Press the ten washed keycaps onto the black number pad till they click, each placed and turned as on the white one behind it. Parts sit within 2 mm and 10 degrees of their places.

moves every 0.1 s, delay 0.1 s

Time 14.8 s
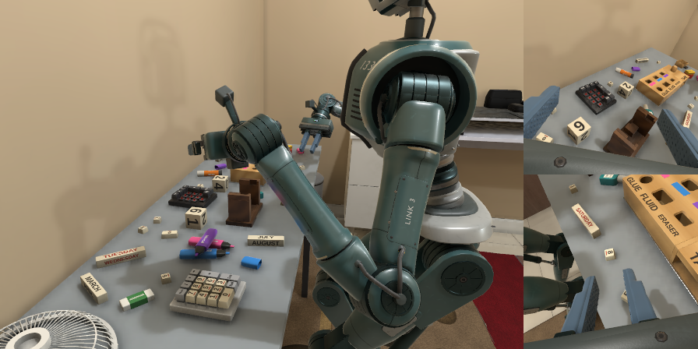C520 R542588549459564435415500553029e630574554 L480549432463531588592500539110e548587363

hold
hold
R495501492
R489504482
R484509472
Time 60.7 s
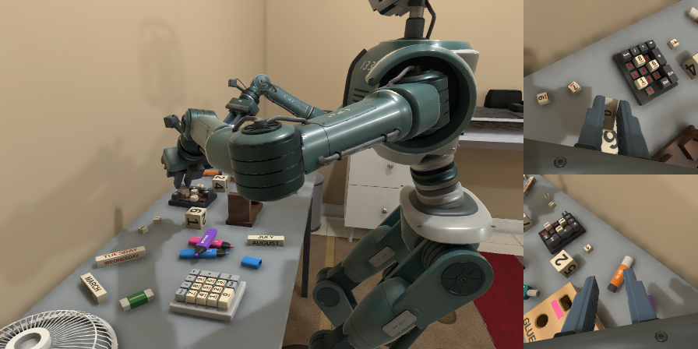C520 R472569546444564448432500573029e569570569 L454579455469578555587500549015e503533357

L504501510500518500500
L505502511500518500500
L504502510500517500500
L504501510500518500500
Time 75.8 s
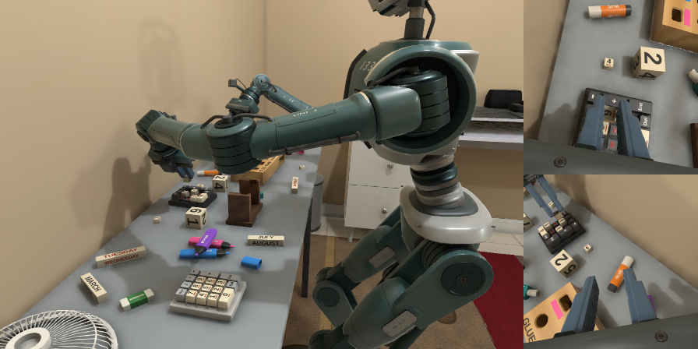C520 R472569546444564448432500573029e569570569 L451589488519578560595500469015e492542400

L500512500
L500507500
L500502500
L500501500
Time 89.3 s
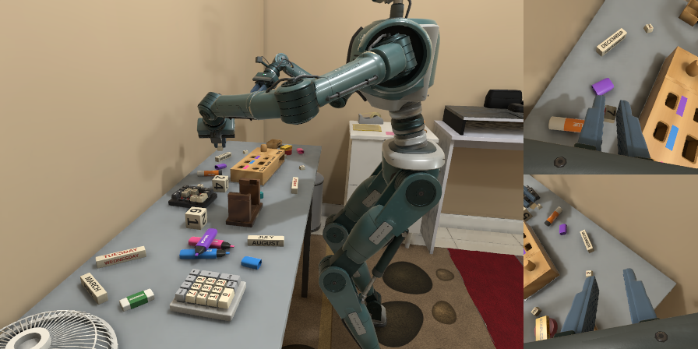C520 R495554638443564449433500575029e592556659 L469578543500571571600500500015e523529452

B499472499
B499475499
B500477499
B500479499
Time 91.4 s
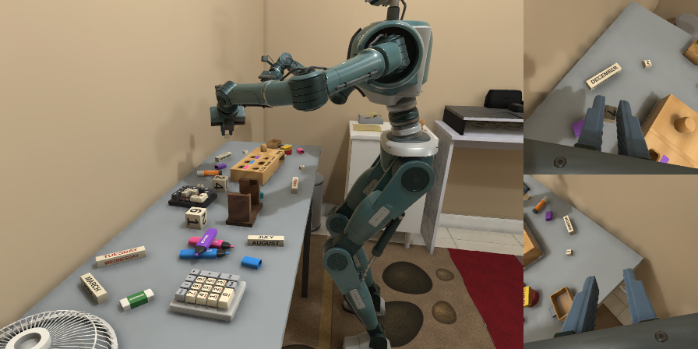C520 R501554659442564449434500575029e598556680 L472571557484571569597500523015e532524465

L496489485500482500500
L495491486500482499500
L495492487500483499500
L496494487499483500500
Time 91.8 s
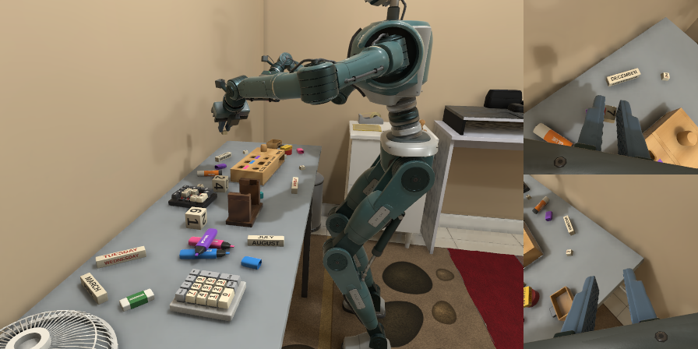C520 R501554659442564449434500575029e598556680 L470567551466571562587500548015e536520459

L496494487499483500500
L496495487500482500500
L495496486500482500500
L495496485500482500500
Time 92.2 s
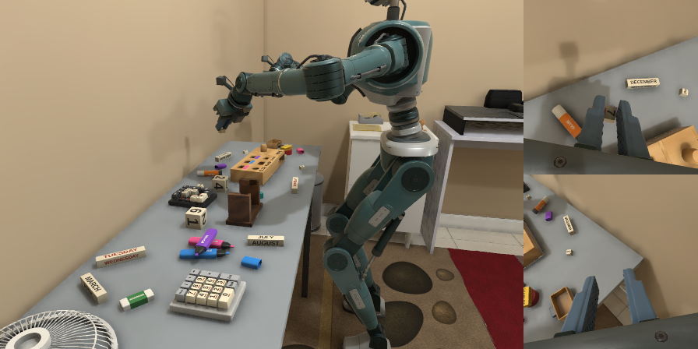C520 R501554659442564449434500575029e598556680 L468565545450571550571500570015e538518456

L495496485500481500500
L495497484500481500500
L495498484500481500500
L495499484500481500500e498499502
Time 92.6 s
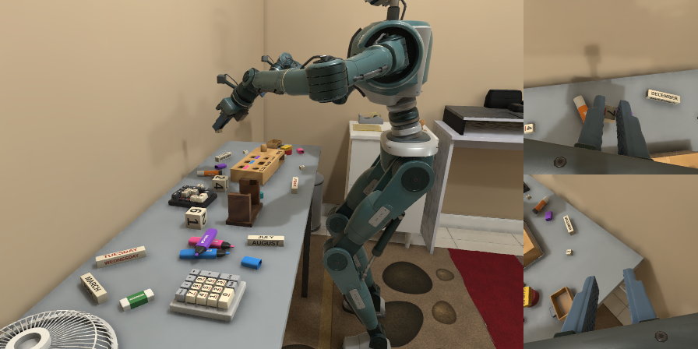C520 R501554659442564449434500575029e598556680 L466563538438571534548500588015e539519455

L495499484500481500500
L495499484500481500500
L495500483500482499500
L494500483500482500500
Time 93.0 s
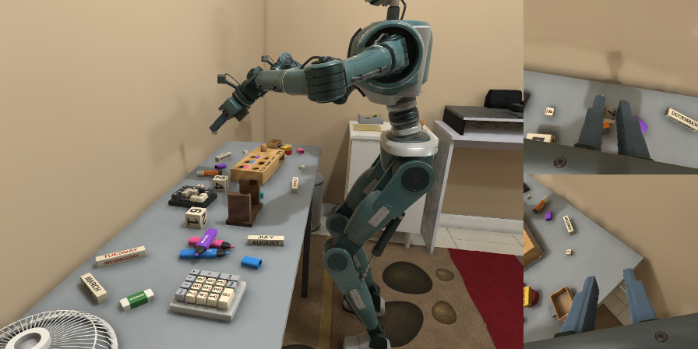C520 R501554659442564449434500575029e598556680 L463563530431571515522500598015e538519456

L494501483500481500500
L495502483500481500500
L495502483499481500500
L495502483499482500500
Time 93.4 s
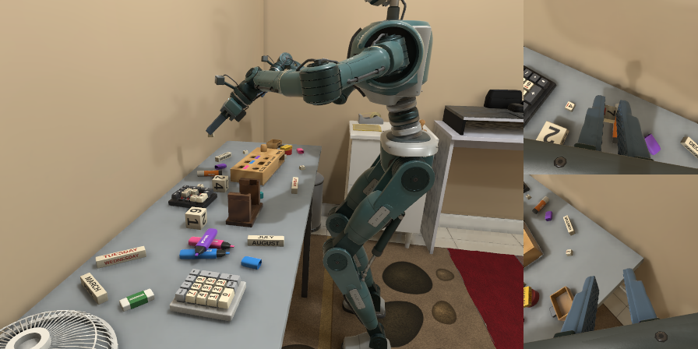C520 R501554659442564449434500575029e598556680 L461563523429571495492500600015e535521460

L494503482500482500500
L494504483500482500500e492500509
L495504483500481500500
L495504483500481500500
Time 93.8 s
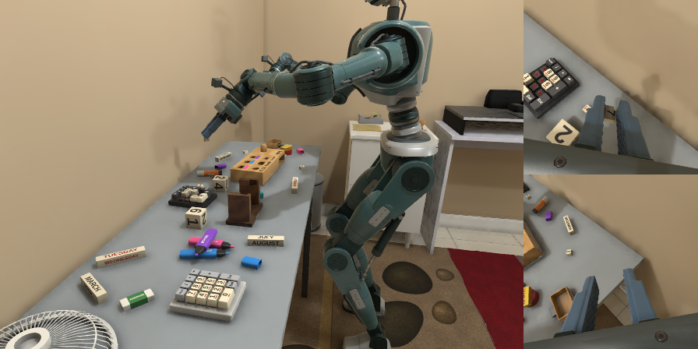C520 R501554659442564449434500575029e598556680 L458565515434571475465499594015e532522463

L495506482499481500500
L495507482499482500500
L495508483500482500500
L495508483500481500500
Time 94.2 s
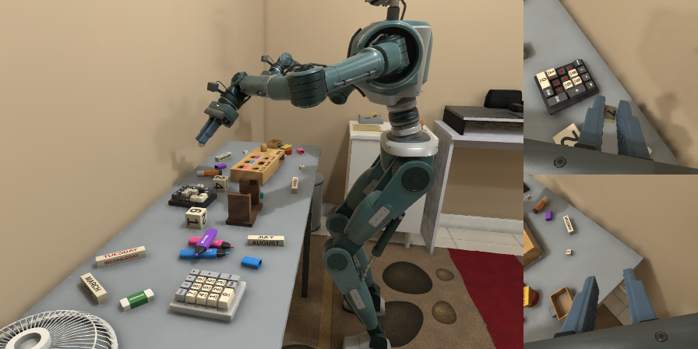C520 R501554659442564449434500575029e598556680 L456568507444571457439500579015e529524468

L495510483500482500500
L495511484500482500500
L495513484500481500500
L495515484500482500500e491501516
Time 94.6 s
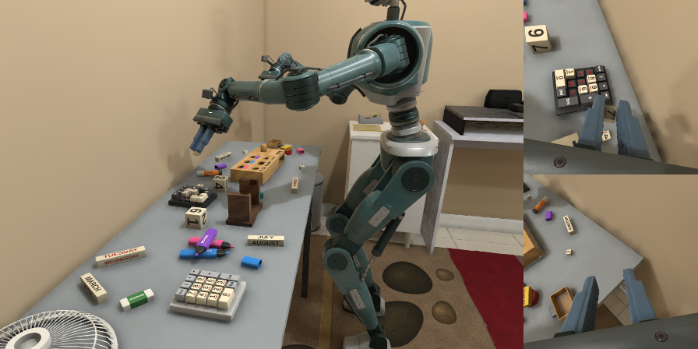C520 R501554659442564449434500575029e598556680 L454573500459571443419500559015e526527475

L496517485499483500500e491498516
L496517488500485500500e492503517
L497517491500487500500e495506515
L498516493500490500500
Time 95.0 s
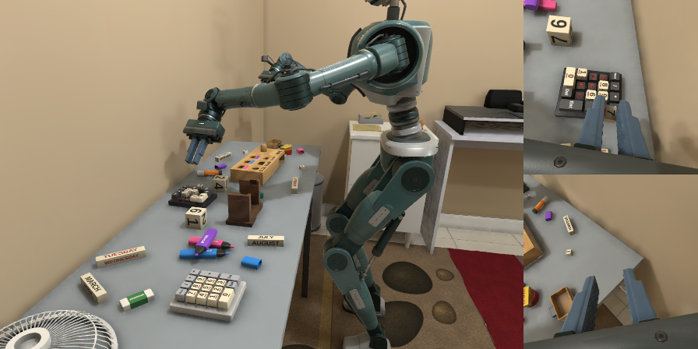C520 R501554659442564449434500575029e598556680 L452581494473571435407500538015e523528482

L499512495500494500500
L499508497500497500500
L500504499500498500500
hold
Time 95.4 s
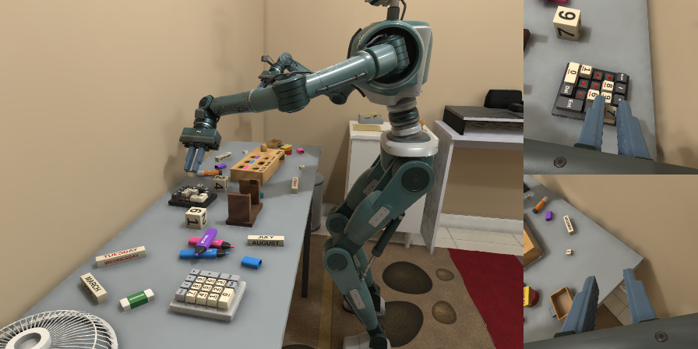C520 R501554659442564449434500575029e598556680 L452585492478571433405500531015e522530485

L500500500
hold
L500500498
L498501492
L495502484
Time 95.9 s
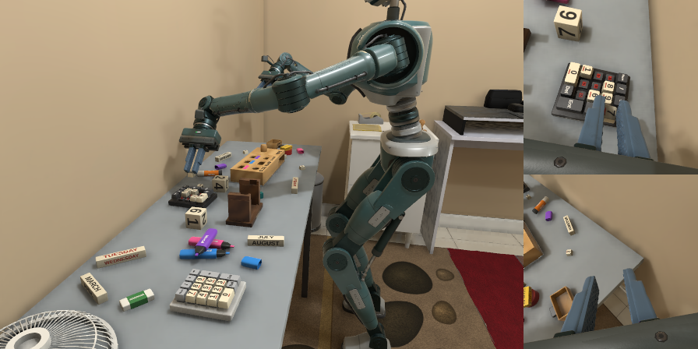C520 R501554659442564449434500575029e598556680 L451585491478571433405500531015e522530484

L493505475
L492508469
L492509472
L494509480500499501500
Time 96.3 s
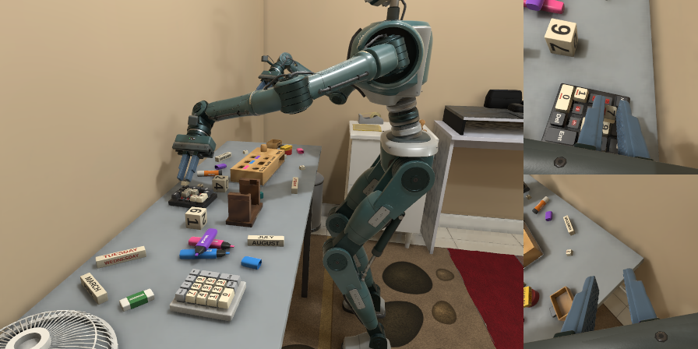C520 R501554659442564449434500575029e598556680 L448588479478571433405500531015e524530481

L497510488
L499510494500500500500
L500508498
L499506500
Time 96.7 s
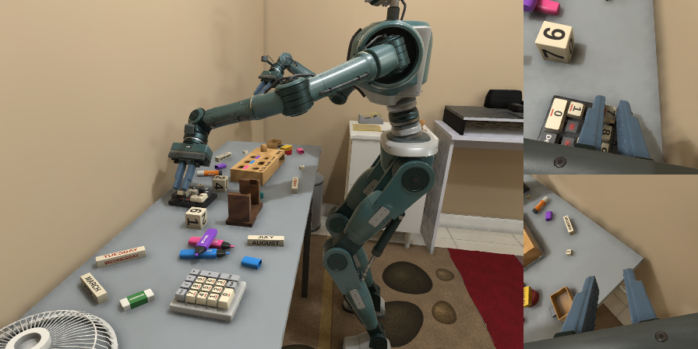C520 R501554659442564449434500575029e598556680 L447592476479571433405500530015e524532482

hold
L500501500
hold
hold
L501502501
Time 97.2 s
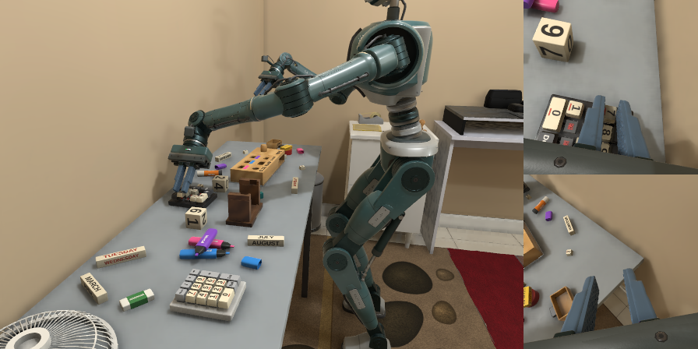C520 R501554659442564449434500575029e598556680 L447593475479571433405500530015e524532482

L501503501
L501503501
L500502500500500500510
L500501500500500500508
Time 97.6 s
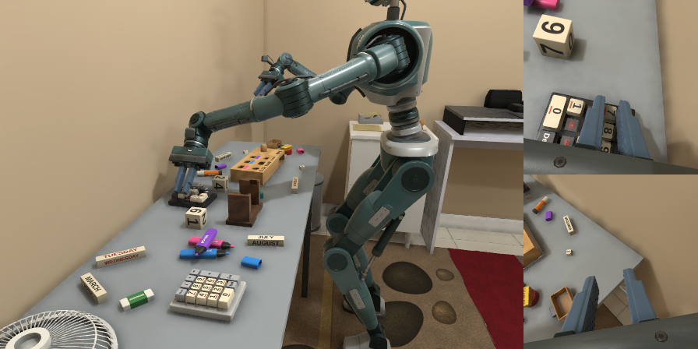C520 R501554659442564449434500575029e598556680 L447594476479571433405500530016e524532483

L500500500
hold
hold
L499498501
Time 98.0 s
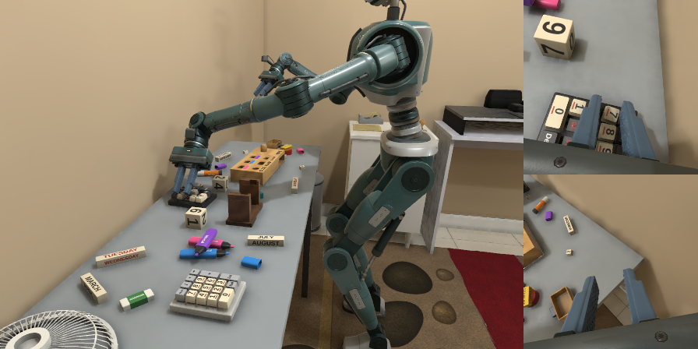C520 R501554659442564449434500575029e598556680 L447594476479571433405500530022e524533483

L499496501
L499496500
hold
hold
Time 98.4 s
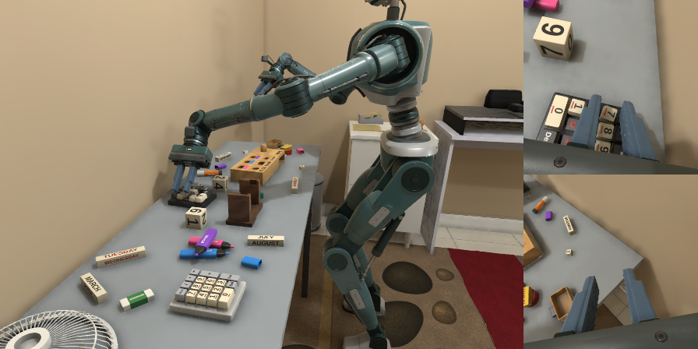C520 R501554659442564449434500575029e598556680 L447593476479571433405500530023e524532482

L501499500
hold
hold
L499500500500500500477
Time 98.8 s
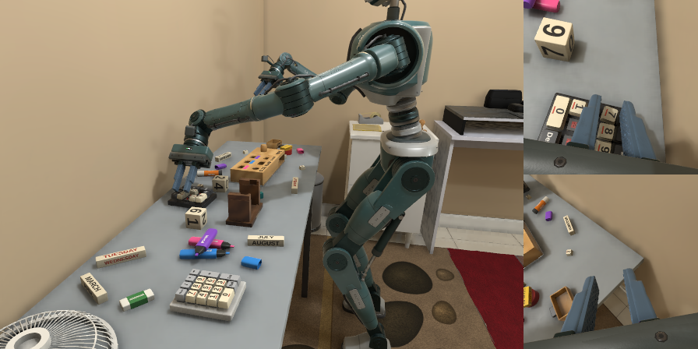C520 R501554659442564449434500575029e598556680 L447592476479571433405500530023e524532482

L498501500
L498502500
L499503500
L500503500
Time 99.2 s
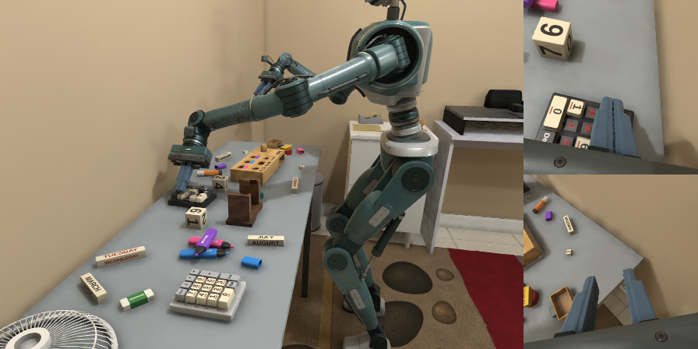C520 R501554659442564449434500575029e598556680 L447593476479571433405500530000e524532483

L500503500
L500503500
hold
L501502500500496500500
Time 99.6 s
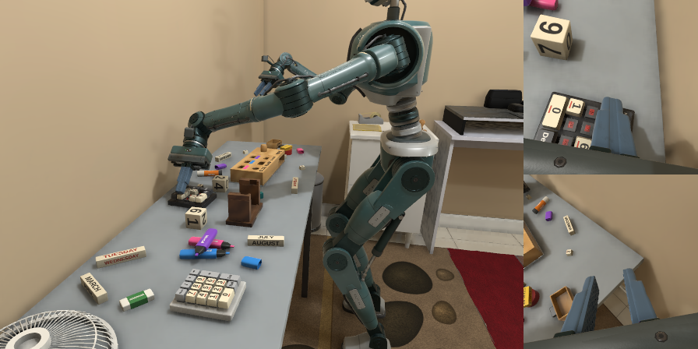C520 R501554659442564449434500575029e598556680 L446594476478571433405500530000e524532483

L501502500500492500500
L501502500500491499500
L501502500500491499500
L501505500500494500500
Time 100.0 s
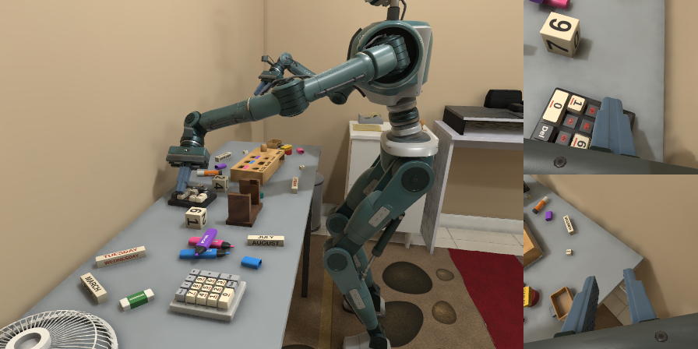C520 R501554659442564449434500575029e598556680 L447594476488570430402500518000e521533490

L500509500
L500514500
L501518500
L502518500
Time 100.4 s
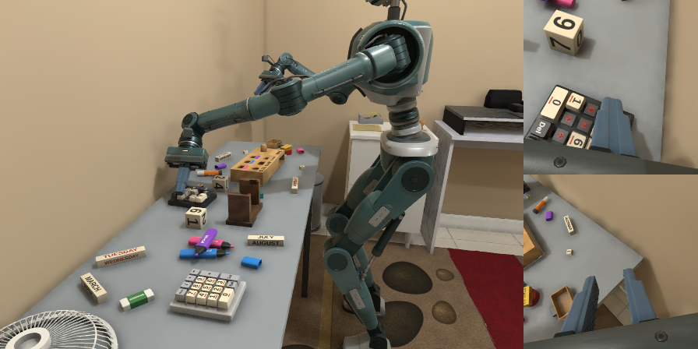C520 R501554659442564449434500575029e598556680 L446594476488569429401499516000e521534493

hold
hold
L502508500
L502498501
L500490502503501499500
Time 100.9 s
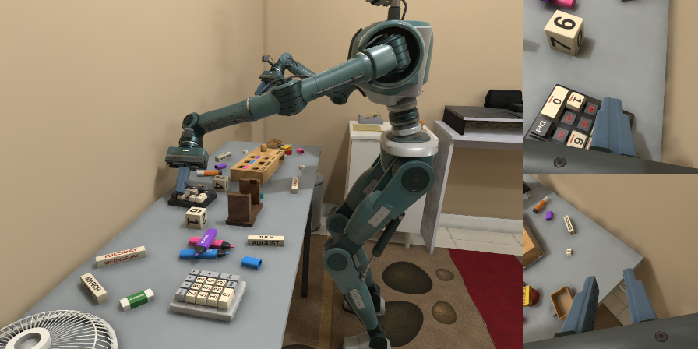C520 R501555659442564449434500575029e598556680 L447594476488569429401500516000e521533492

L499483506502503500529
L498483513501508499500
L498487521502513499500
L499488532502516499500
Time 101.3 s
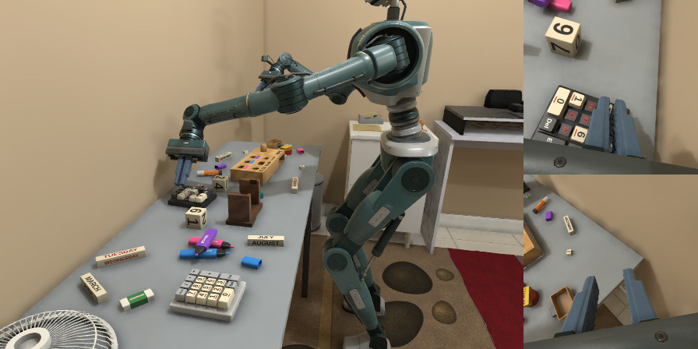C520 R501554659442564449434500575029e598556680 L446588481483571432403500525014e522530486

L500487543502517499500
L502489551502515499500
L505492553502513499500
L508495554501512499500
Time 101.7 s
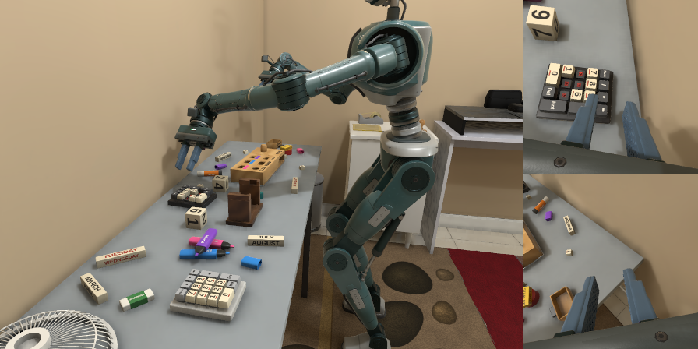C520 R501554659442564449434500575029e598556680 L447582500468574440412500547029e521528487

L510496553501510500500
L512496553501509500500
L514497552501508499500
L515499552501507499500e493493525
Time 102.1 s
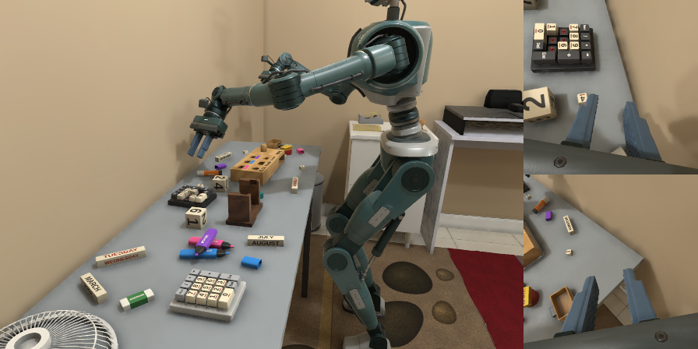C520 R501554659443564449434500575029e598556680 L452580524460575447420500561029e519529495

L517499552501507499500e493492527
L518499550501507499500e494493528
L520501550501507499500e496494528
L521501550501506500500e498497531
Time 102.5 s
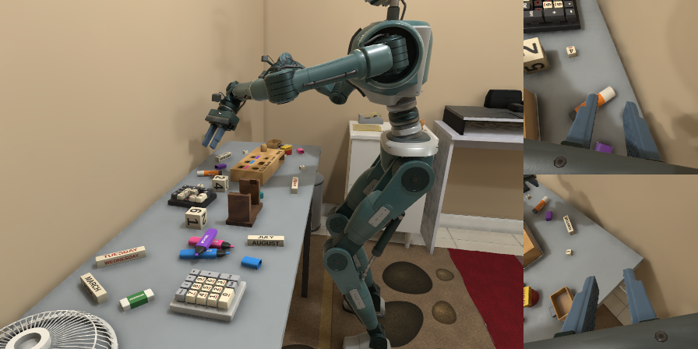C520 R501554659443564449434500575029e598556680 L460580547455576453428500569029e516526508

L523501549501506499500
L524502548501505499500e501498534
L525503547500505499500e503497535
L526503546500505500500e505498535
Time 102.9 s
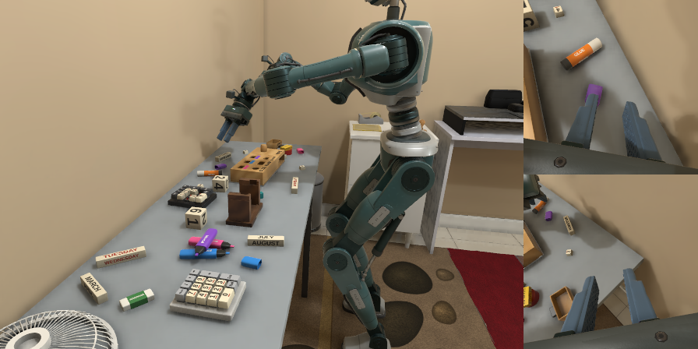C520 R501554659443564449434500575029e598556680 L471581569452576457434500575029e517525523

L528503546501505500500e508503534
L529504545501505499500e510504535
L530506544501505499500e513506535
L529507540500505500500
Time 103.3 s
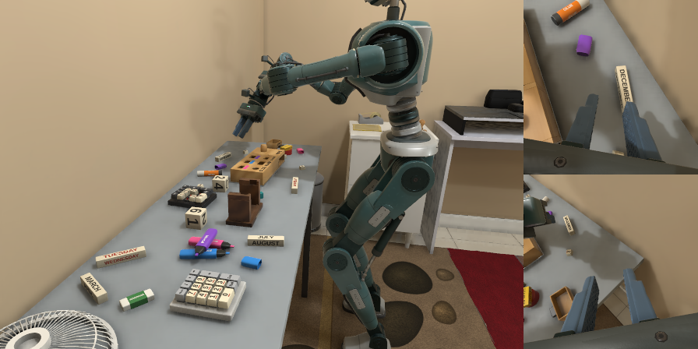C520 R501554659442564449434500575029e598556680 L483583589449577462440500580029e522527539

L527509536500505500500
L521509529501504499500
L516509522501503499500
L510508515
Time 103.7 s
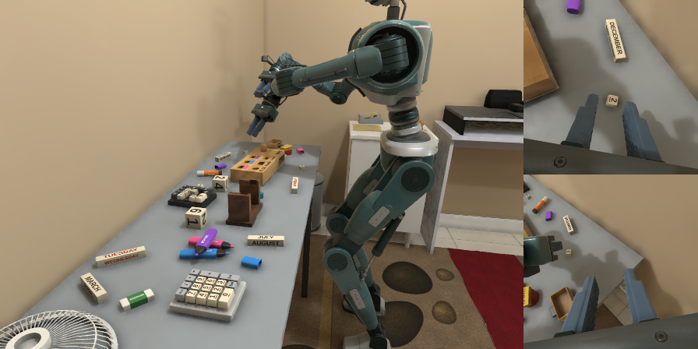C520 R501554659442564449434500575029e598556680 L494586603447578465445500584029e528530550

L505505509500501500500
L502503504
hold
hold
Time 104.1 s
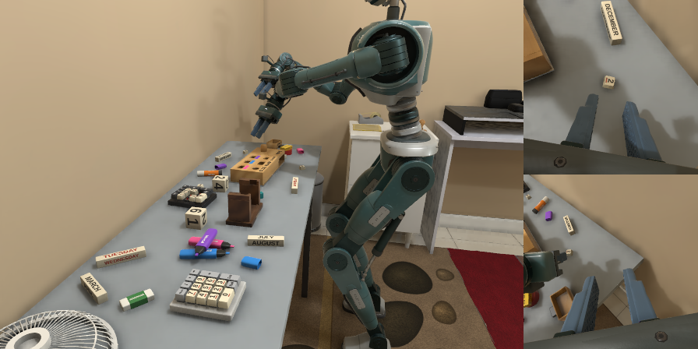C520 R501554659442564449434500575029e598556680 L497588607447578466446500584029e530530552

hold
L494502495
L487505490
L480510486500499500500
L477515484
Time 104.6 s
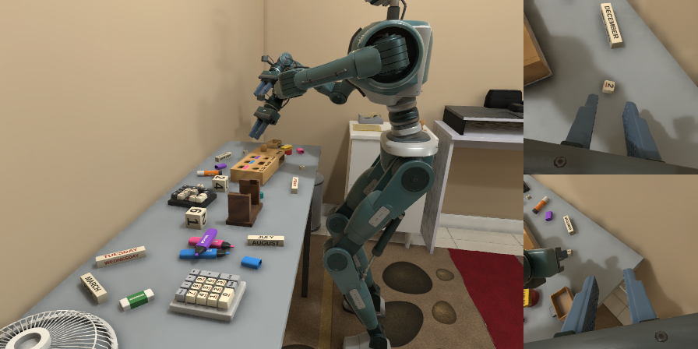C520 R501554659442564449434500575029e598556680 L493590604447578466446500584029e529531550

L482516487500499500500
L489515492
L494514496
L497512498
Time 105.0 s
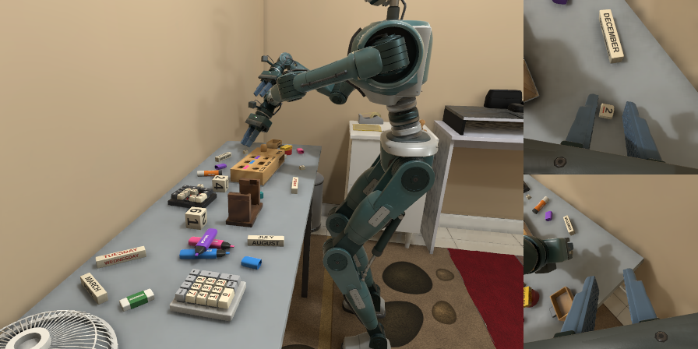C520 R501554659442564449434500575029e598556680 L486597599448578465445500583029e529534548

L500509500
L500506500
L500503500
hold
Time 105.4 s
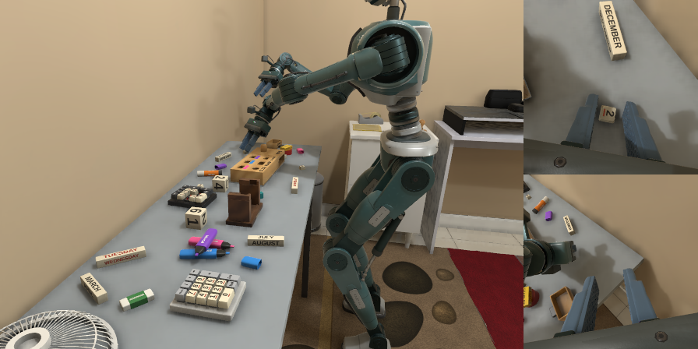C520 R501554659442564449434500575029e598556680 L485600599448578465445500584029e530535548

hold
L500500500500500500481
hold
hold
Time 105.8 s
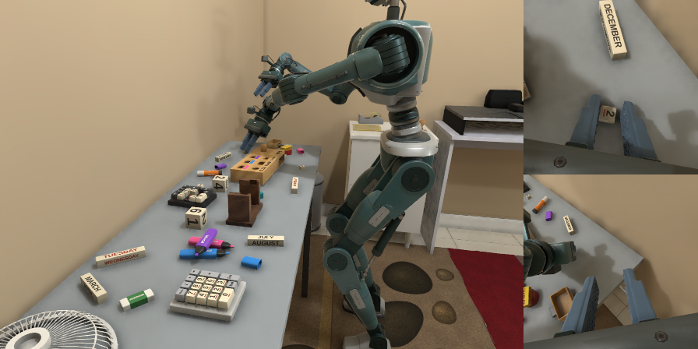C520 R501554659442564449434500575029e598556680 L485601599447578465445500584016e530535548

hold
hold
L500500500500500500495
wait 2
L500490497500499500500
L498481491
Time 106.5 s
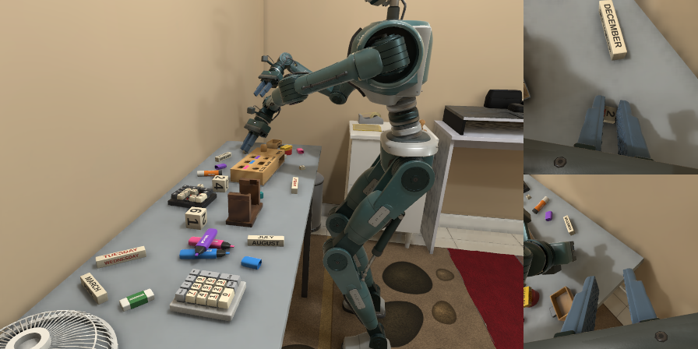C520 R501554659442564449434500575029e598556680 L485599598448578465445500583015e529534547

L495478478500496500500
L492479465500493500500
L490483455500492500500
L490488449500491500500
